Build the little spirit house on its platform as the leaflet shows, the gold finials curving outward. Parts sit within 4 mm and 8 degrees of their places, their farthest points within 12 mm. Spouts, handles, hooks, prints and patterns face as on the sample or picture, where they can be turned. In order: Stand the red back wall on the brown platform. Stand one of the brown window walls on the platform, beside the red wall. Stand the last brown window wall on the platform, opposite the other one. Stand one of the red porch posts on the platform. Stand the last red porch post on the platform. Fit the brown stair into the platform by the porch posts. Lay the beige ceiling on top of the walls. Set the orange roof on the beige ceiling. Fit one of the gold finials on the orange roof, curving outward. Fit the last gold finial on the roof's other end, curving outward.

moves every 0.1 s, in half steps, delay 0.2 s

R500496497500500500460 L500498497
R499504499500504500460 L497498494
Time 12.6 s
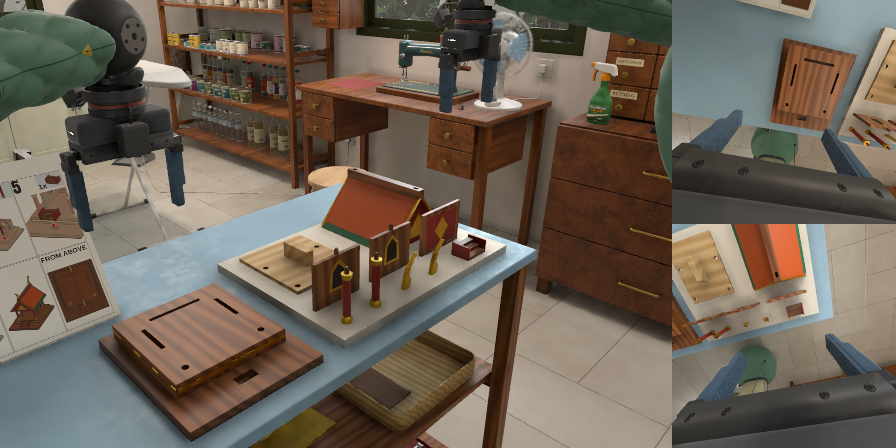C524 R554559503500600500575500566110e666532451 L431573417500600500575500567110e391535298

R497518503500508500460 L492498489
R496530507500518500460 L479496479
R496534510500528500460 L468496470
R494532508500536500475 L455498457
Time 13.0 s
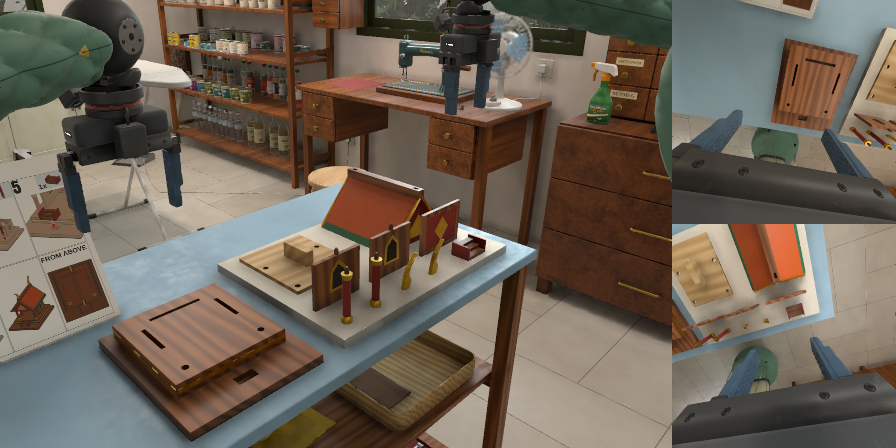C524 R554562504500600500577500564061e666533451 L430573416500600500575500566110e390535298

R494532508500538500500e486500508 L442498447
R494532508500538500500e484496507 L432498437
R497530508501538499500e486506511 L430496435e483514438
R497532508503540500500e486524517 L428498433e483516438
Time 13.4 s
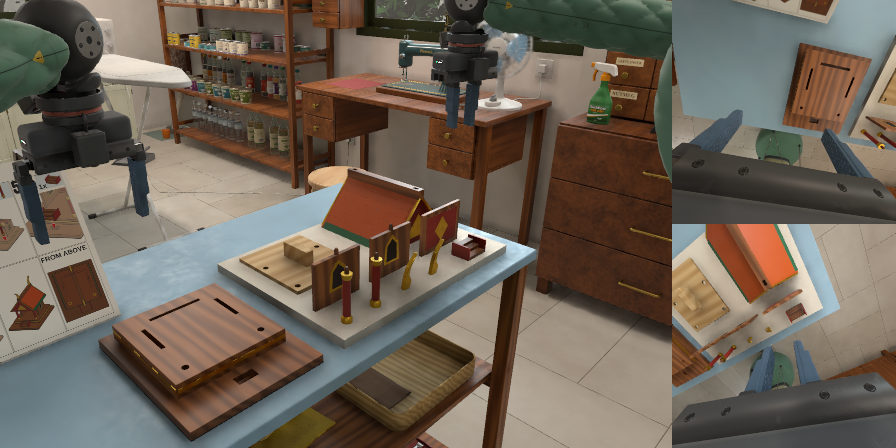C524 R553569507500600499591500542028e666534452 L420573408500600500575500567110e387538288

R496534510501540501500e486524517 L425496433e486518438
R496534510500540500500 L425498433e488520439
R494530508500538500500 L427496435
R494530508500538500500 L427496435
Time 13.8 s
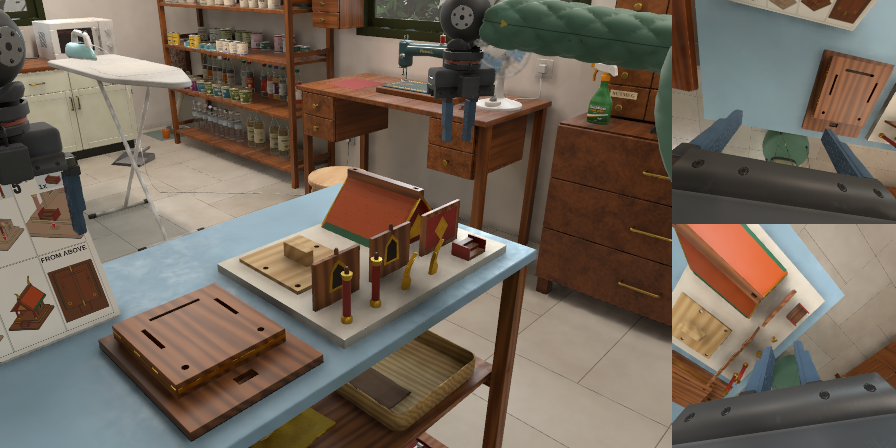C524 R552576509500600500598500518028e665538454 L407573396500600500575500566110e384540273

R494532508500538500500 L430498435
R497532508500538500500e483522517 L438498443e496516456
R497532508500540500500e484526518 L449498454e499510467
R497534511500540500500e482518515 L465496467
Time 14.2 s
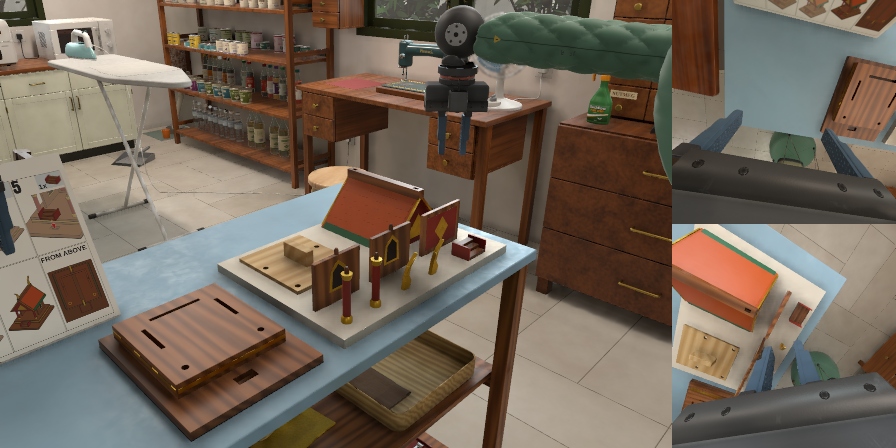C524 R551584511500600500599500488028e664539455 L391573381500600500575500567110e382544259

R496532510500540500500e480502511 L478496477
R494532508501538501500 L486498486
R496530507501538501500
R496532507500538500500e484524515
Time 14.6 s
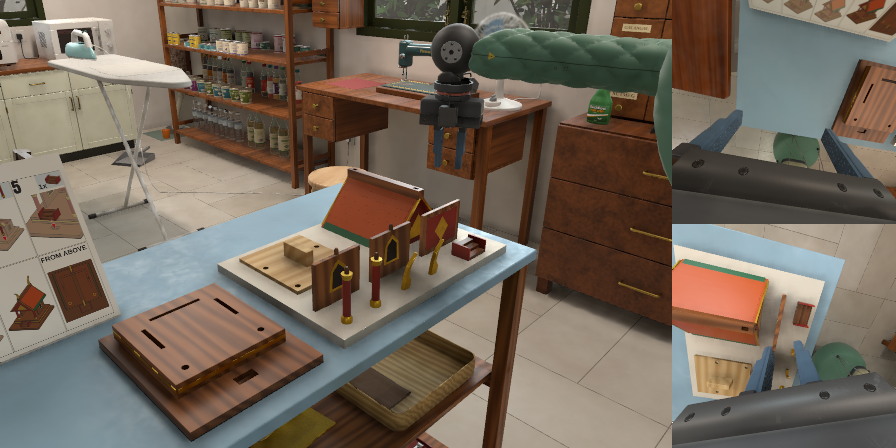C524 R550590514500600499593499464028e663543457 L385573376500600500575500566110e382546252

R497534506500540500500e484526515
R497542506500536500500
R499550504501530499500
R497548503501520499500
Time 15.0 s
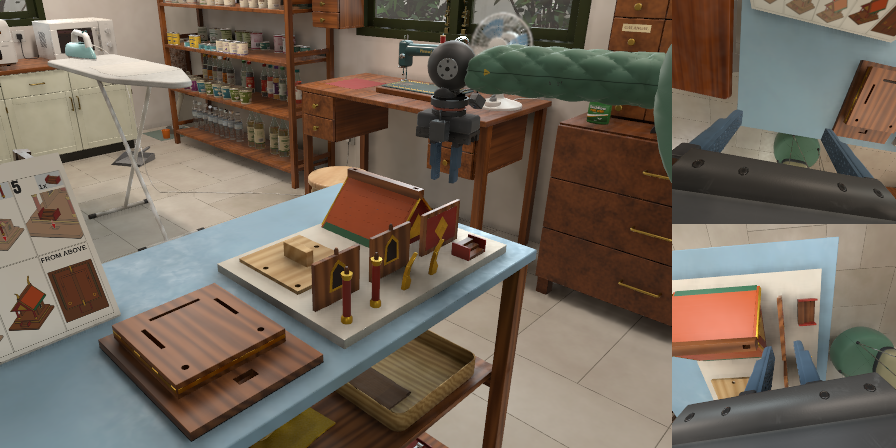C524 R549599516500600499577500437028e662547458 L384573375500600500575500567110e382546251

R499540499
R500526497
hold
hold
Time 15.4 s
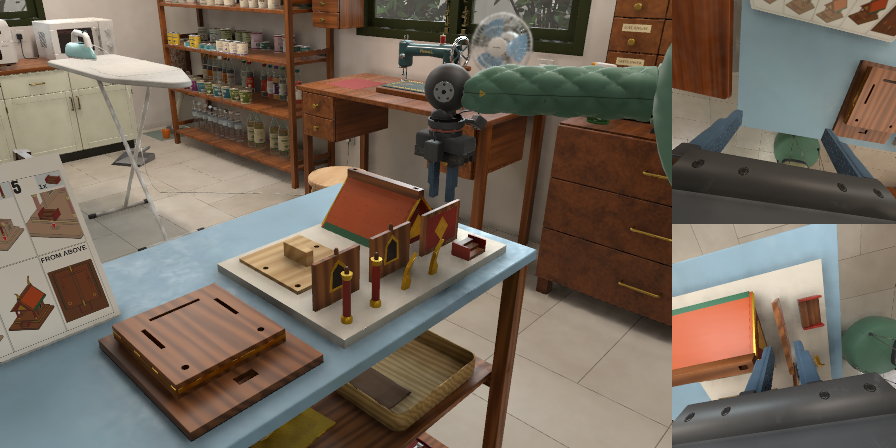C524 R549609517501600500569499428028e662550460 L384573375500600500575500566110e382546251

hold
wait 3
R501494496 L500496494
R500492494
hold
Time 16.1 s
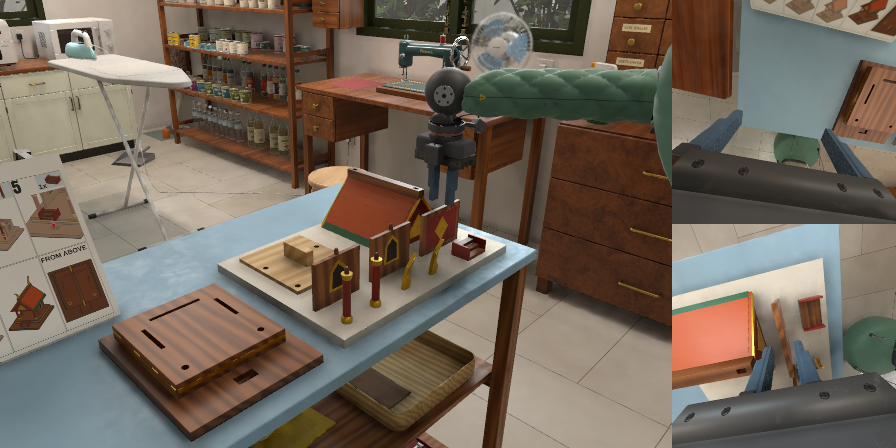C524 R549610517500600500570500428028e662551460 L384573375500600500575500566110e382546251

hold
hold
R500508500500502500500
R500522500
R501544499501502501500
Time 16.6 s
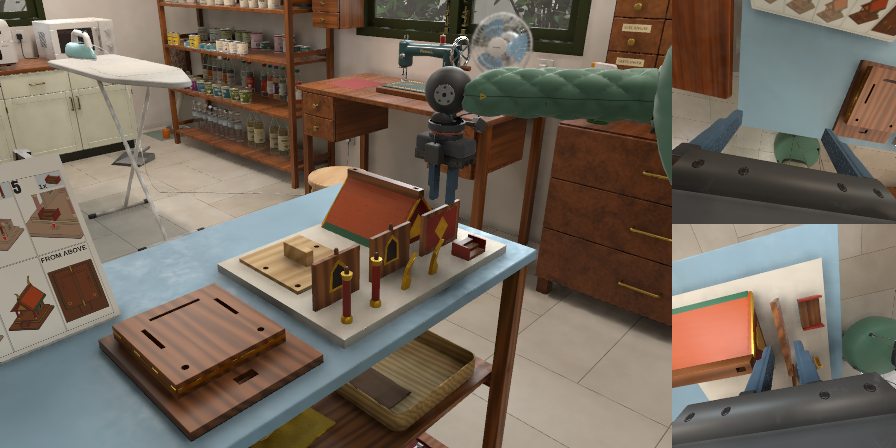C524 R549609516500600500570500428028e662551459 L384573375500600500575500566110e382546251

R501556499e490510507
R501550499e489512508
R500530497e483514511
R500514497
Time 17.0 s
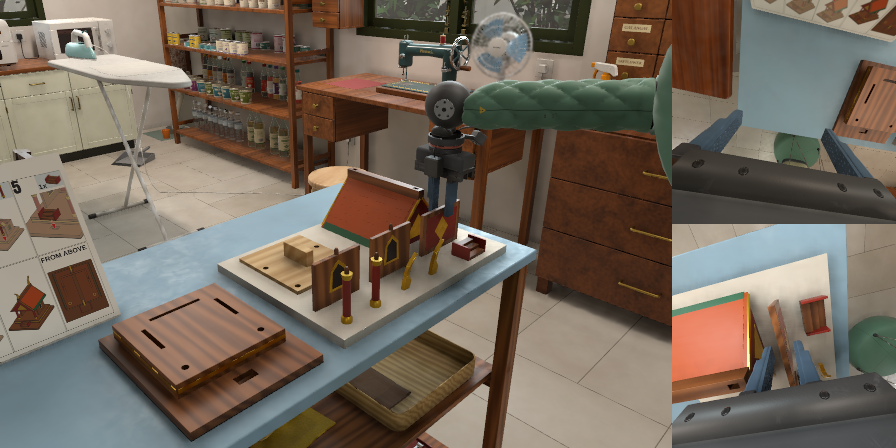C524 R549616517500600500569500427028e662553460 L384573375500600500575500566110e382546251

hold
hold
R500496497500500500472
R500496497
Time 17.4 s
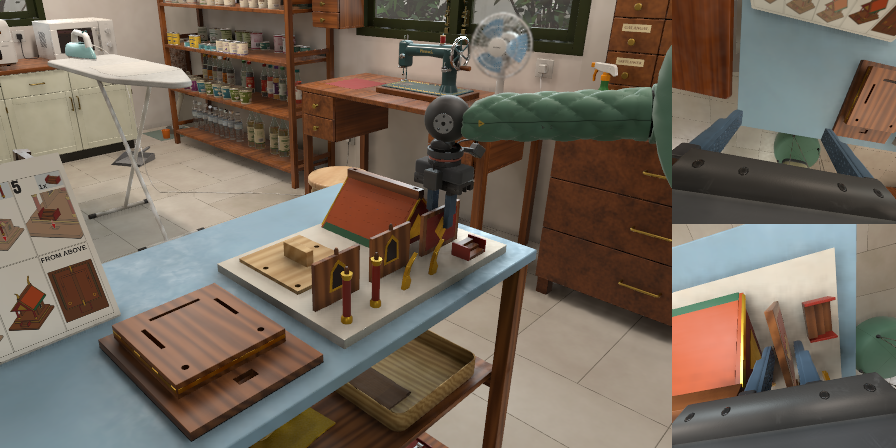C524 R549622517500600500569500427028e662555460 L384573375500600500575500566110e382546251

hold
hold
hold
hold
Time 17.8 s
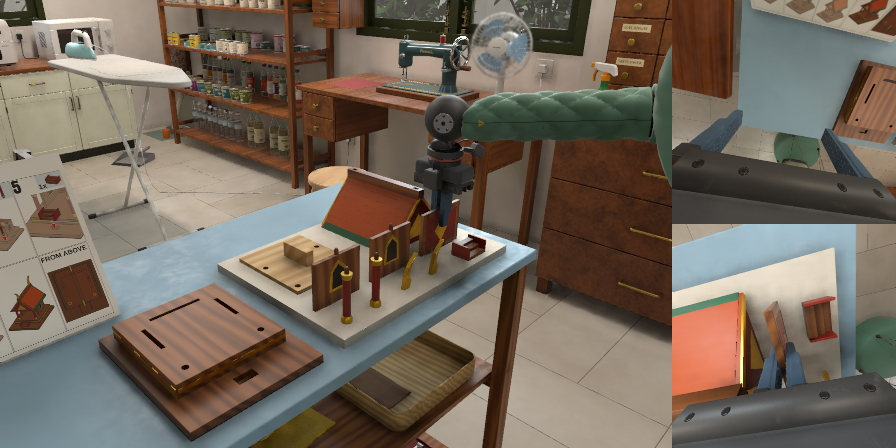C524 R549622517500600500569500427007e662555460 L384573375500600500575500566110e382546251

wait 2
R500486497
R500474497
R499452496
R497432494
R489410491
R479402487e472464505
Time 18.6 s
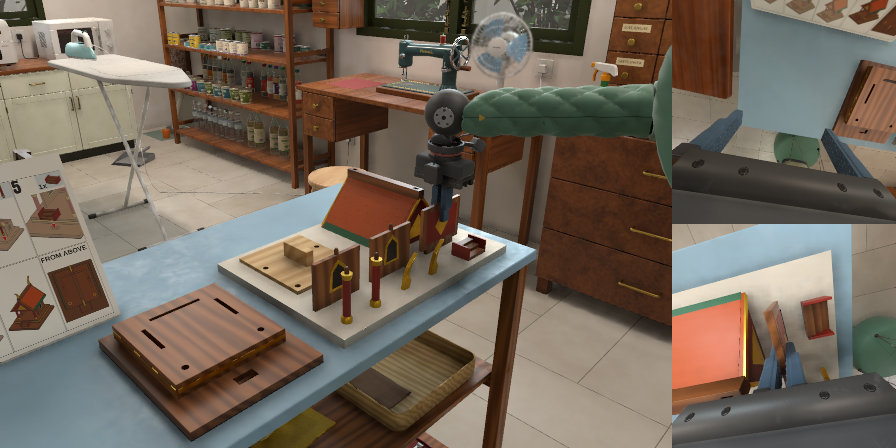C524 R549618517500600500569500427007e662554460 L384573375500600500575500567110e382546251

R465402479e459458510
R453410473e452454511 L500498497
R439426464e445456512
R428436459e433456515
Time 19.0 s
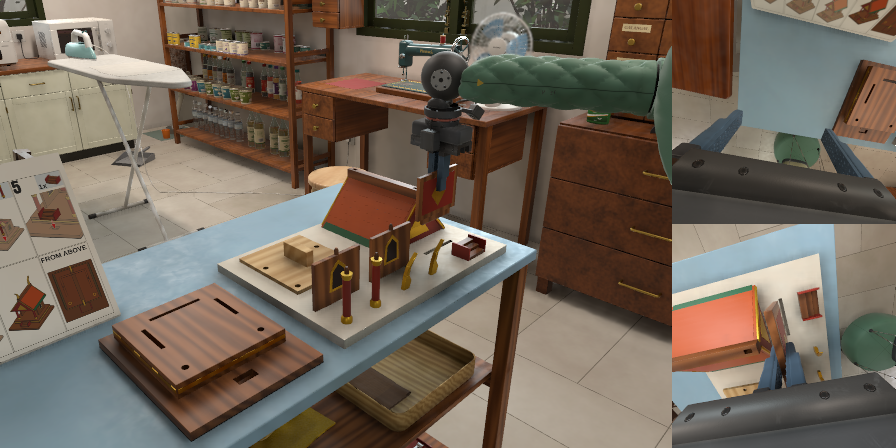C524 R545600515500600500569500427007e660548460 L384573375500600500575500567110e382546251

R415450451e422458518
R406458447e416460518
R400472444e411464518
R399482443e407468516
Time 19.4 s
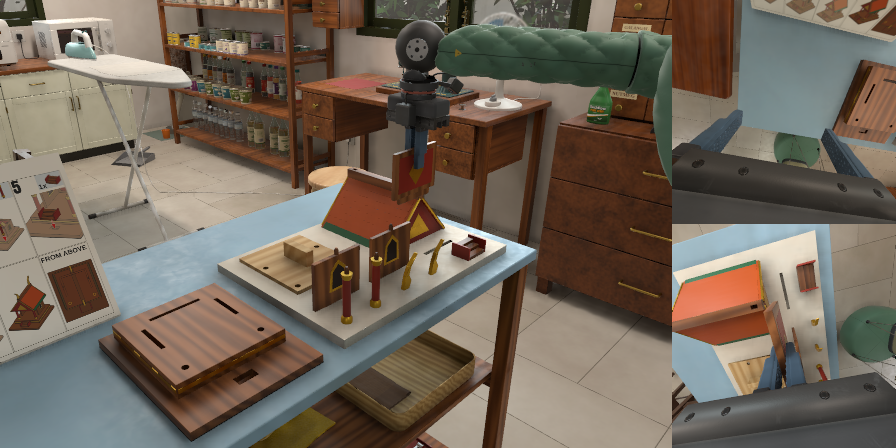C524 R531587507500600500569500427007e649539462 L384573375500600500575500566110e382546251

R401492443e408472515
R400498441e404476514
R403504444e402480512
R403508444e400484509
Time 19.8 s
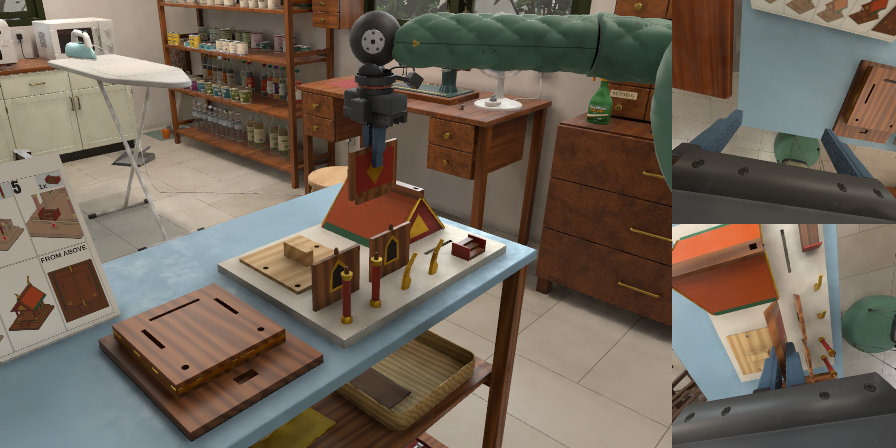C524 R513584497500600500569500427007e633532464 L384573375500600500575500566110e382546251

R404510446e398488508
R404512446e394492506
R403514447e394494504
R403516444e391496501
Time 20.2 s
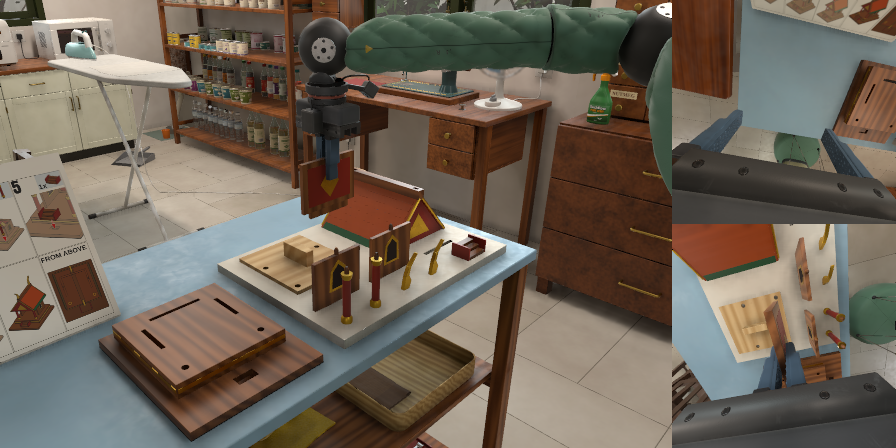C524 R490586484500600500569500427007e616528465 L383573375500600500575500566110e382546251

R403518444e390500497
R403518444e390504494
R404522446e388510492
R406524447e388512489
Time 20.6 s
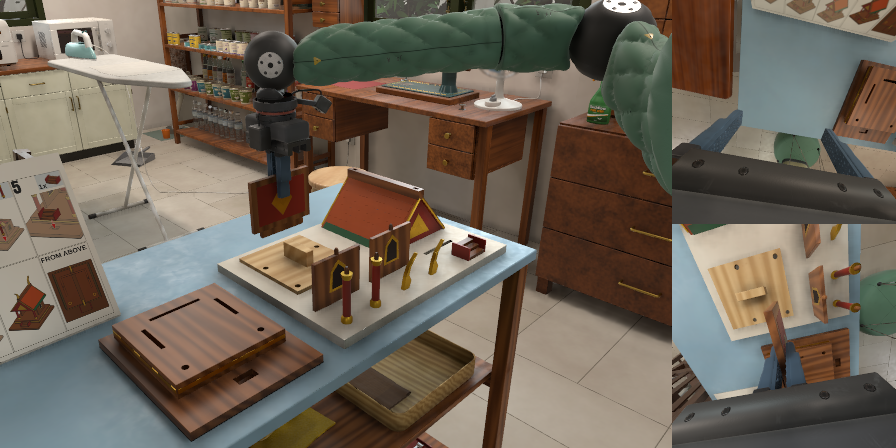C524 R469589473500600500569500427007e596525465 L383573375500600500575500566110e382546251

R406526447e387514485
R408530450e390518482
R410534449
R415540451
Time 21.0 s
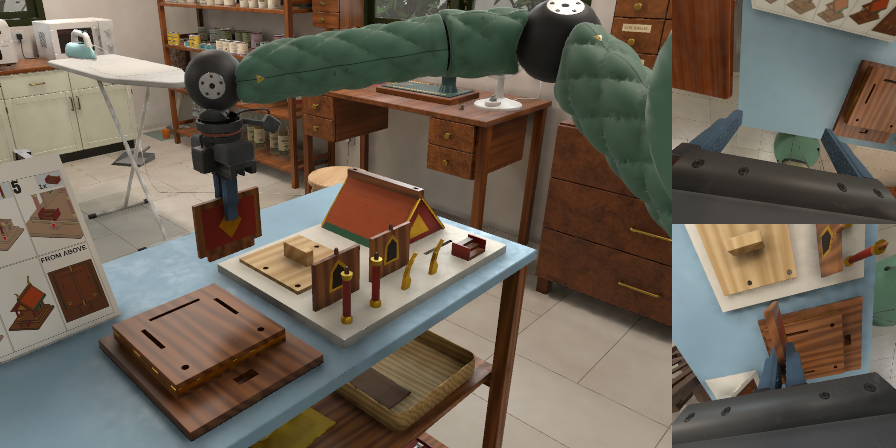C524 R449595462500600500569500427007e576525462 L383573375500600500575500566110e382546251

R431548461
R452550474
R479542487
R496528496
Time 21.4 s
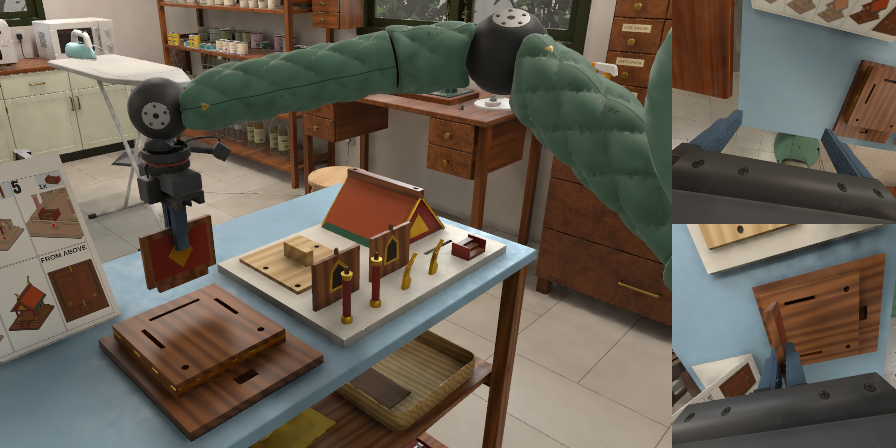C524 R433602453500600500569500427007e558529458 L383573375500600500575500566110e382545251

R504512499
hold
hold
hold
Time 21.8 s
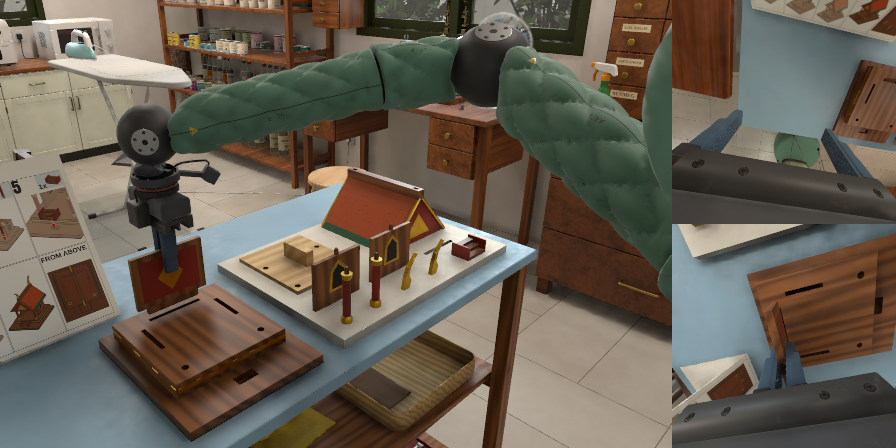C524 R429611451500600500569500427007e554533458 L383573375500600500575500566110e382545251

hold
hold
R504496501
R506496503
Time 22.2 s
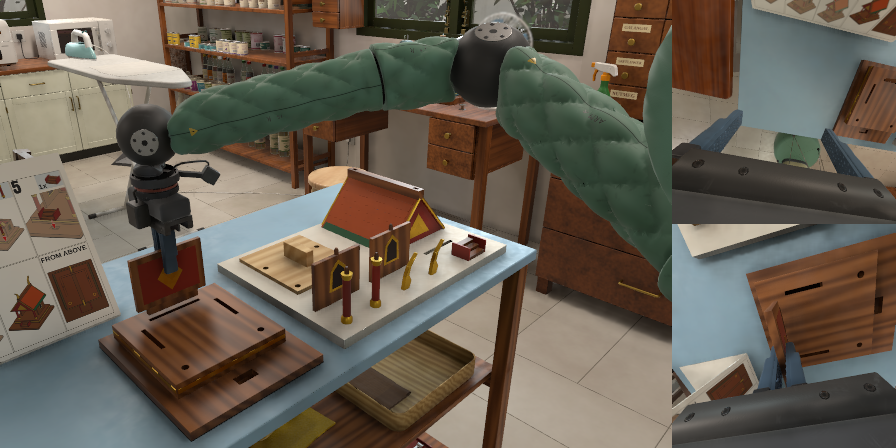C524 R428611450500600500569500427007e554533458 L383573375500600500575500567110e382545251

hold
hold
hold
R501502499e482508496
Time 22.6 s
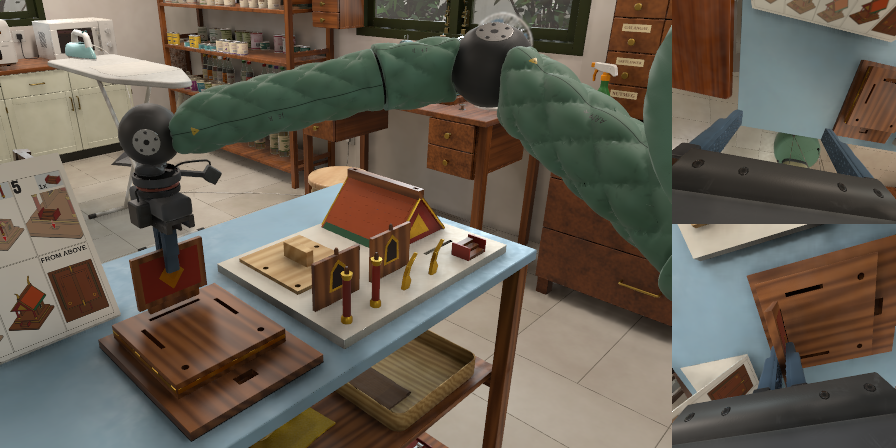C524 R429611451500600500569500427007e554533458 L383573375500600500575500566110e382545251

R501508499
R503512497
R504514499
R504516501
R503516500
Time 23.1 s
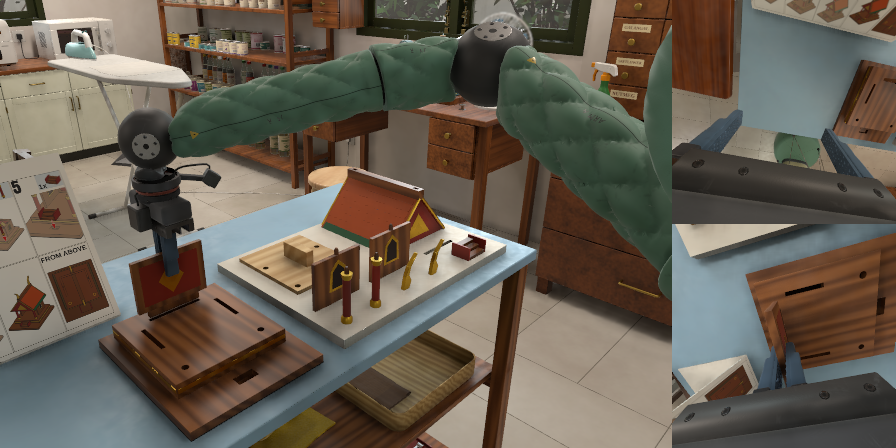C524 R429613451500600500569500427007e554533458 L383573375500600500575500566110e382545251

R503516500
R503516500
R503514500
hold
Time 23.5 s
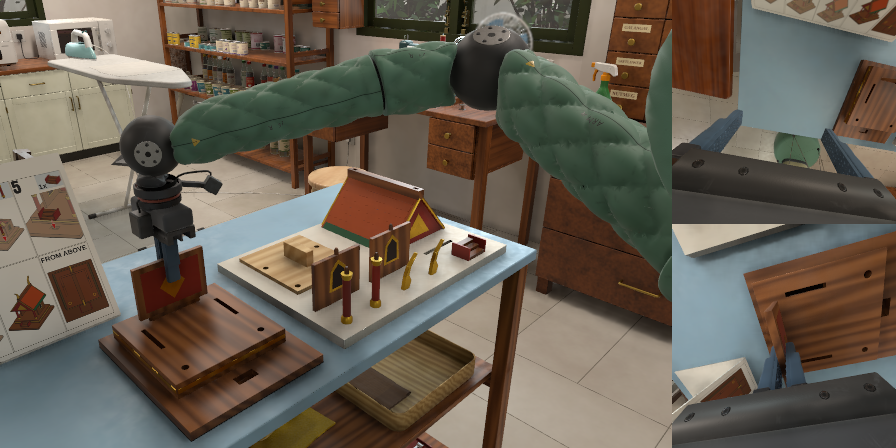C524 R429615451500600500569501427007e554534458 L383573374500600500575500566110e382545251

hold
hold
R503510500
R503514500
R503516500
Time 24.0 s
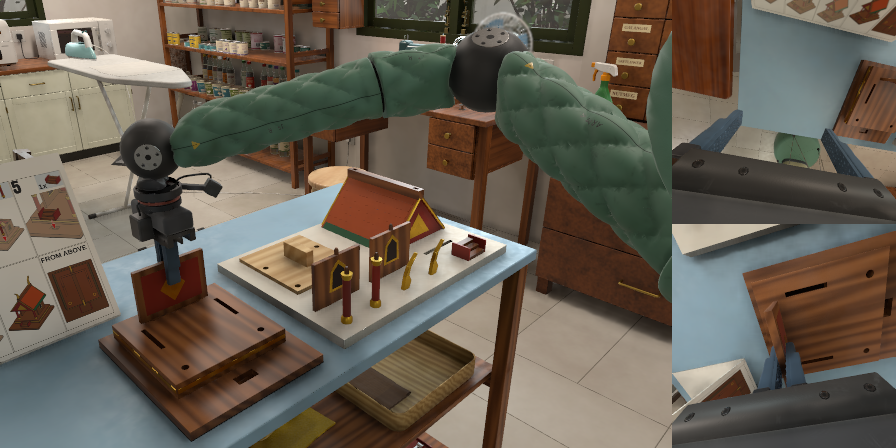C524 R429616451500600500569500427007e553535459 L383573375500600500575500566110e382545251

hold
R504516499
hold
hold
R503508500
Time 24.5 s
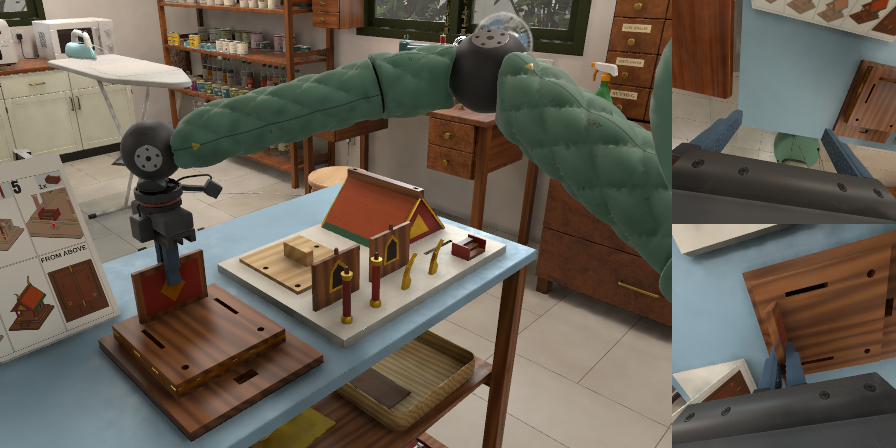C524 R429617451500600500569500427007e553535459 L383573374500600500575500566110e382545251

R503502500500502500517
R503500500
hold
hold
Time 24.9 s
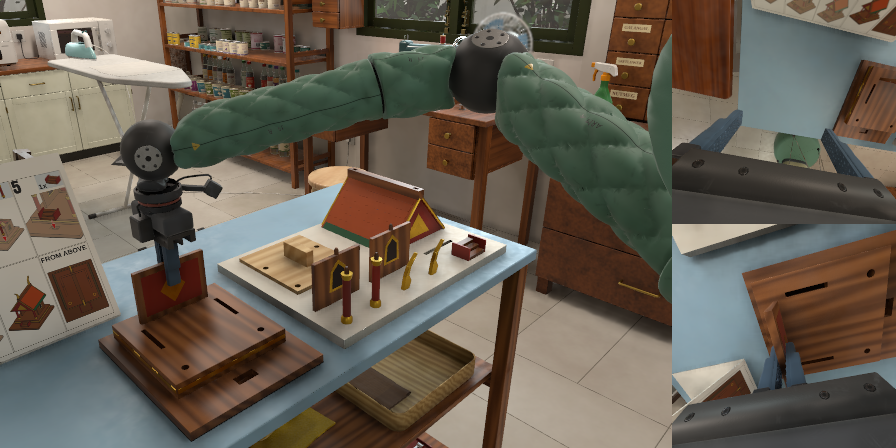C524 R429617451500600500568500427013e553535459 L383573375500600500575500567110e382546251

R504492499
R504482499
R504468499
R506440500
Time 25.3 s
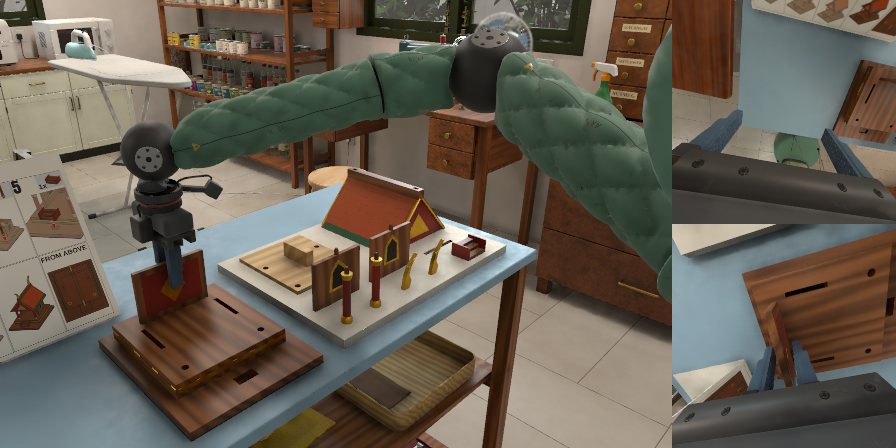C524 R429617451500600500568500427024e554535459 L383573375500600500575500566110e382545251

R508418500e497474489
R520406503e510468490
R537408506e524470496
R557430512e542480506
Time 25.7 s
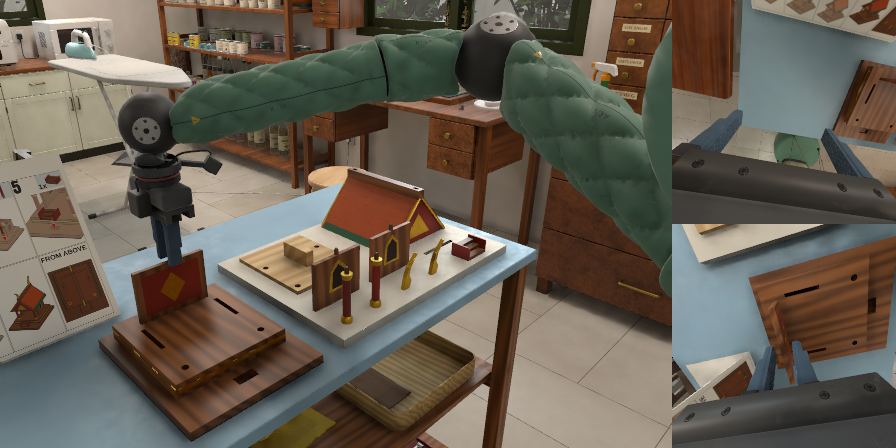C524 R429607451500600500568500427024e555531458 L383573375500600500575500566110e382545251

R573458517e552490513
R589488522e568500520
R600510522499498499504
R605520520
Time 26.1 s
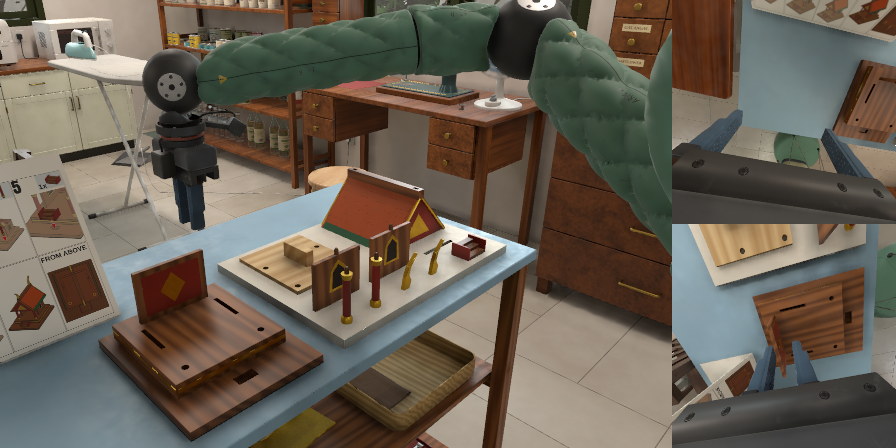C524 R442592454499600501568501427024e567523458 L383573375500600500575500566110e382545251

R606524522
R603526522e582522520
R605528523e585522517
R606526522e585524515
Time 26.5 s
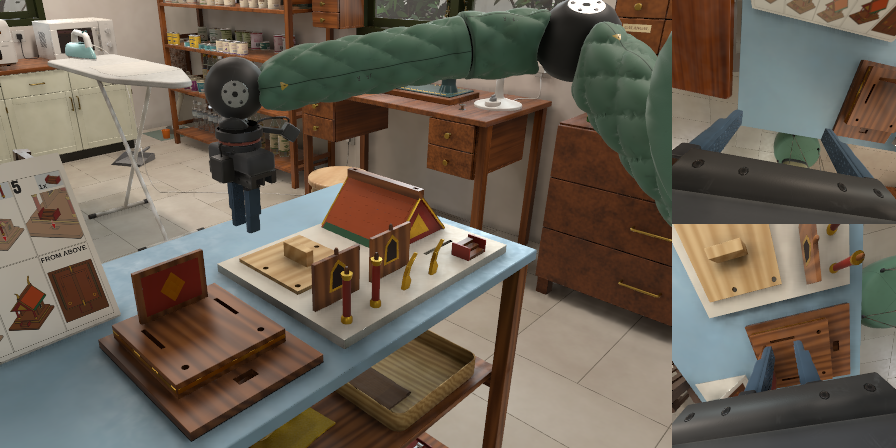C524 R462597458500600500569500427028e586525464 L383573375500600500575500567110e382546251

R605524520e588528512
R600524522e582530509
R592524519e574530506
R568516515e552524505
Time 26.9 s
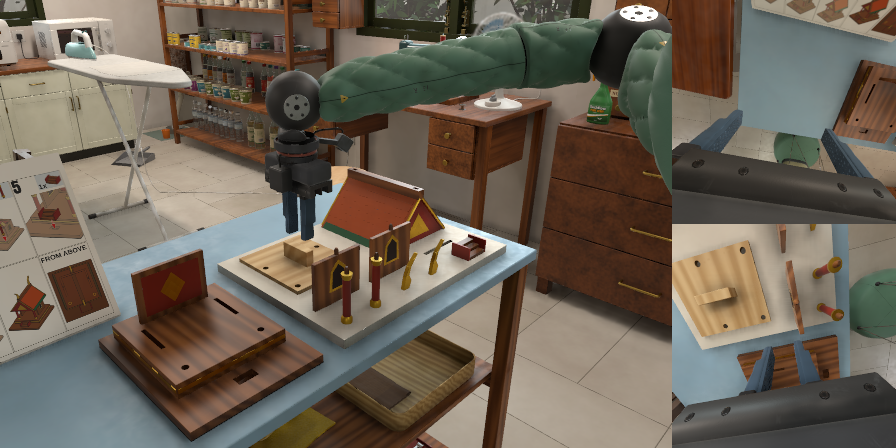C524 R483603463500600500569500428028e606529466 L383573375500600500575500567110e382546251

R542510509e527514502
R520502503e506510503
R508500500e494506503
hold
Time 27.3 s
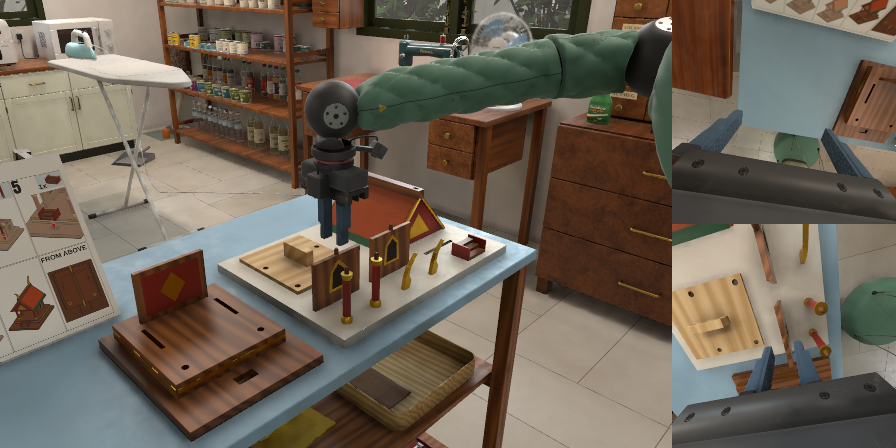C524 R495606466500600500569500428028e620533467 L384573375500600500575500567110e382546251

hold
R501496499
hold
R500496497
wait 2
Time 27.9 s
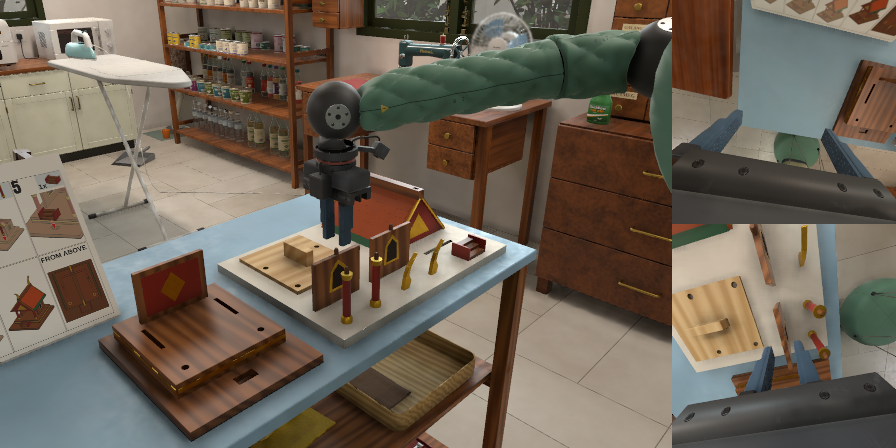C524 R496606466500600500569500427028e621533467 L384573375500600500575500566110e382546251

hold
R501512499
R503530500
R503554500
R503568500
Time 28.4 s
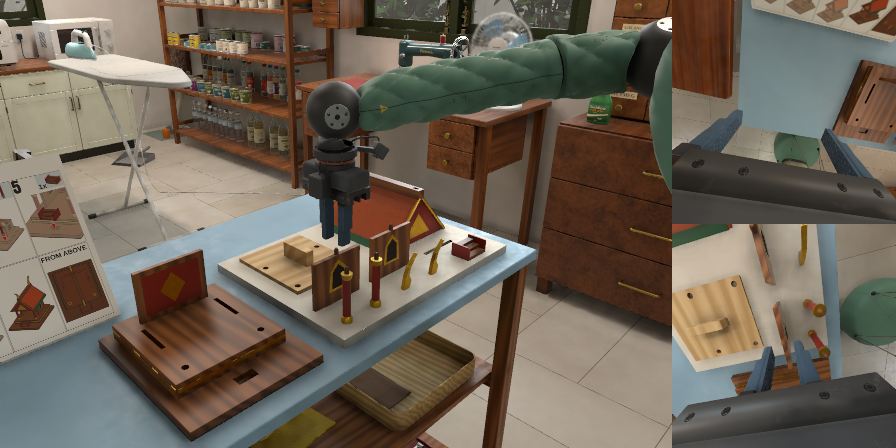C524 R495606466500600500569500427028e621533467 L383573375500600500575500566110e382546251

R501562499e480526511
R501542499e482514507
R501516499e483512506
Re487508504
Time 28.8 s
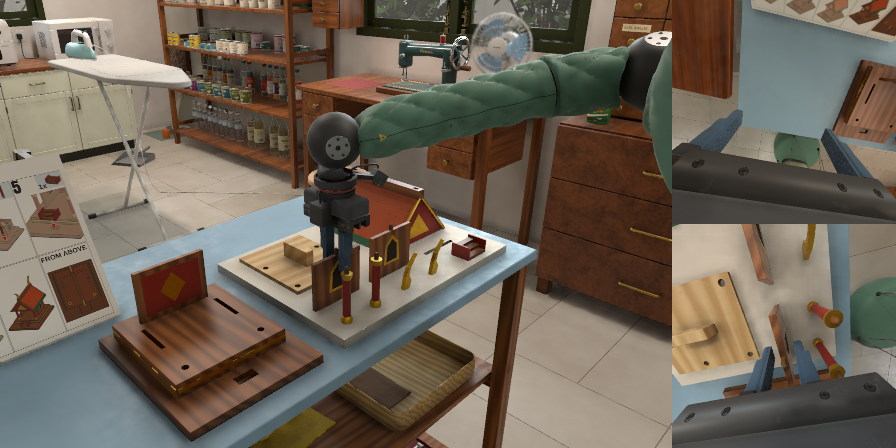C524 R495620466500600500569500427028e620538469 L383573375500600500575500567110e382546251

R501496499
R501498499500500500472
hold
hold
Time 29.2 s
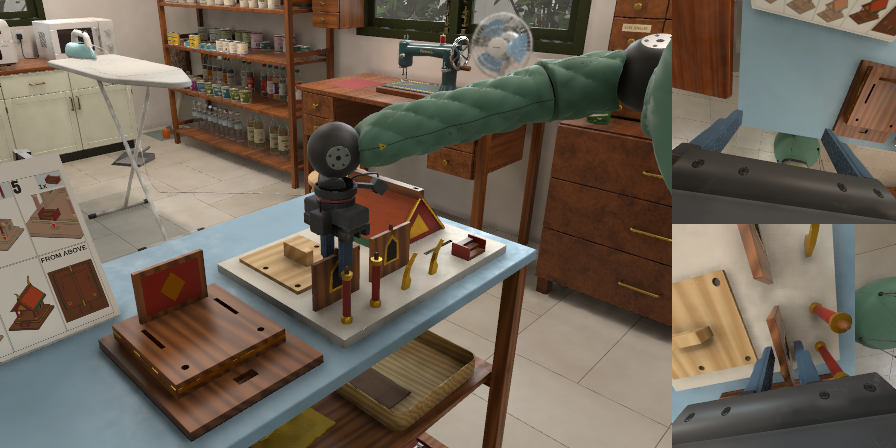C524 R495622466500600500569500427028e619539469 L384573375500600500575500566110e382546251

hold
hold
hold
hold
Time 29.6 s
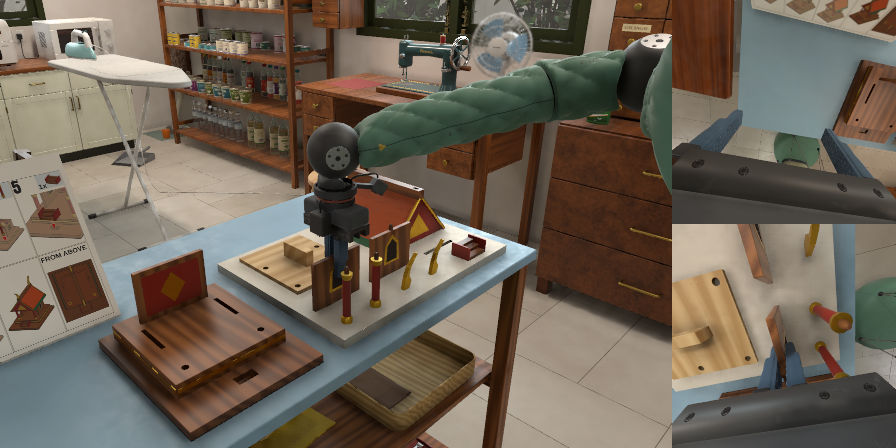C524 R495622466500600500569500427007e619539469 L383573375500600500575500566110e382546251

hold
R501488499
R501474499
R500450497500498500500
R497430497500494500500
R487418493500482500500e482472493
R475414486500470500500e469470494
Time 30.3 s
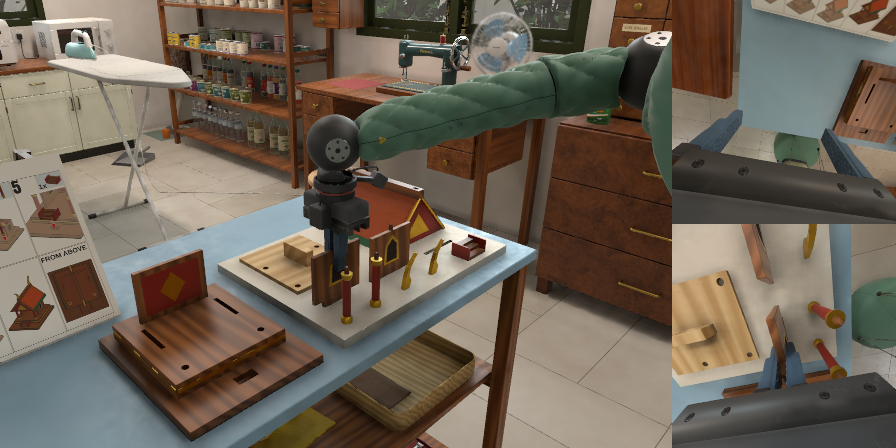C524 R495617466500600500569500428007e620538469 L383573375500600500575500566110e382546251

R463420480500462500500e456472496
R456434476500460500500e446478497
R449444471500458500500
R445450470500460500500
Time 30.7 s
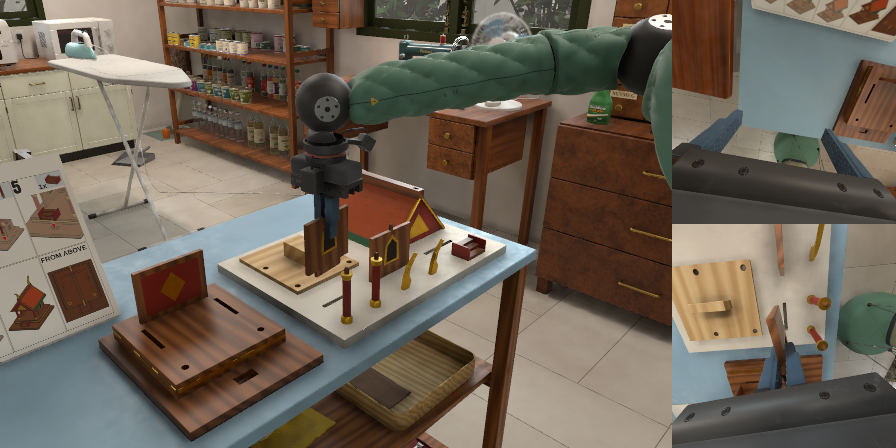C524 R490601463500600500581500441007e616531467 L384573375500600500575500567110e382546251

R439456467501460501500
R439464467501460501500
R438470466500460500500e422492495
R435474466500460500500e418492494
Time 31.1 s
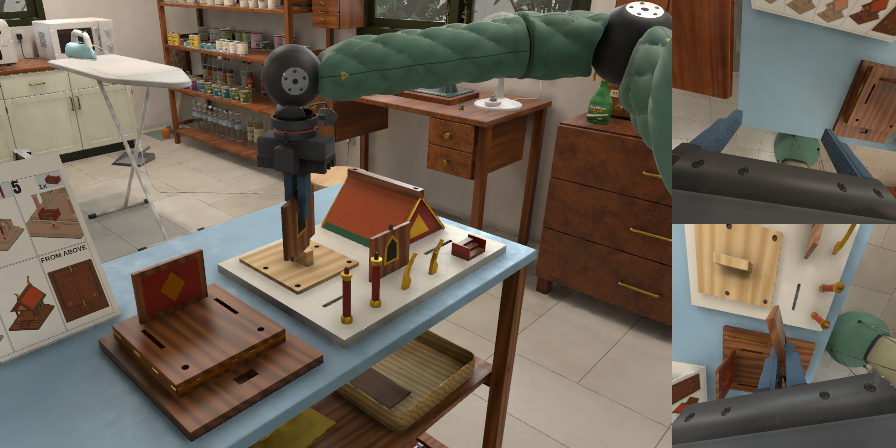C524 R479591458500600500595500467007e605527466 L383573375500600500575500566110e382546251

R434478464500460500500e421498494
R434480464500460500500e418504494
R434482464500460500500e418506491
R434484464500460503500e419506490
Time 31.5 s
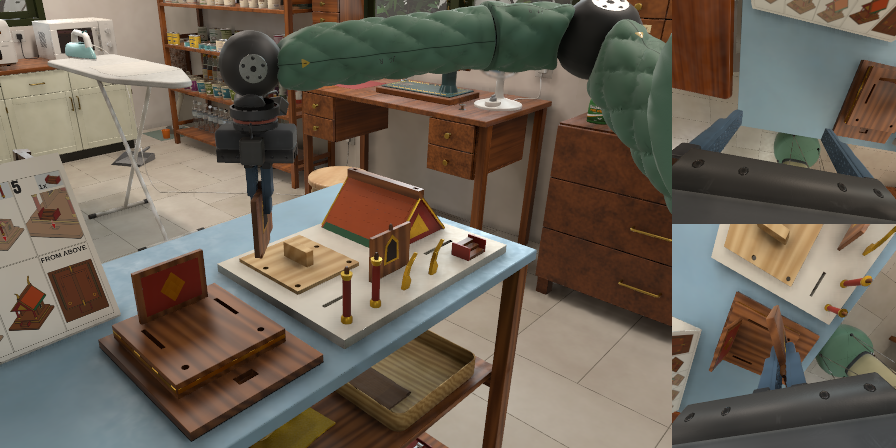C524 R465586450500600500600500496007e591525464 L383573375500600500575500566110e382546251

R432488463500460503500
R434490464501460501500
R434492464500460500500
R431496464500460500500e414516481
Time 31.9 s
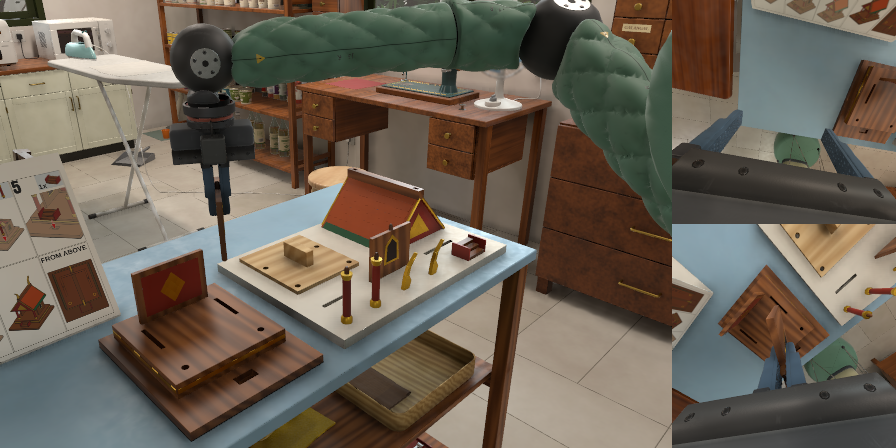C524 R451584443500600500597500524007e577524462 L383573375500600500575500566110e382546251

R431502464500460500500e415518480
R434508464501460501500e418522480
R439524467501464501500e422532484
R446542471501470501500e428540487
